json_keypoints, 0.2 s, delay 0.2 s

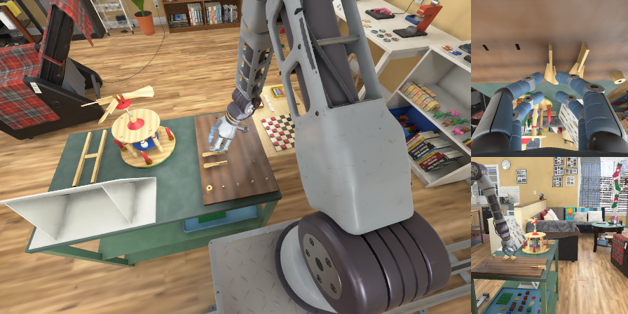R 725 150 85, 2 50 -87, -100 3 -1, 19, tips 18 -18 147, 18 18 146, -18 18 147, -18 -18 146. Base. Camera 230 174 703, 55 -13 -82, -22 -98 0
{"arm": {"points": [722.3, 90.4, 189.0, 744.4, 149.8, 85.3, 705.0, 150.9, 85.0], "thumb": [18.4, -17.9, 146.8], "index": [18.4, 17.5, 146.4], "middle": [-18.4, 17.8, 146.8], "ring": [-18.4, -17.8, 146.4]}, "base": [0.0, 0.0, 0.000]}

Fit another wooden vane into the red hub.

{"arm": {"points": [718.9, 92.8, 157.4, 738.9, 152.3, 53.6, 703.8, 153.3, 53.3], "thumb": [18.4, -14.4, 146.8], "index": [18.4, 14.5, 146.4], "middle": [-18.4, 14.3, 146.8], "ring": [-18.4, -14.8, 146.4]}, "base": [0.0, 0.2, 0.000]}
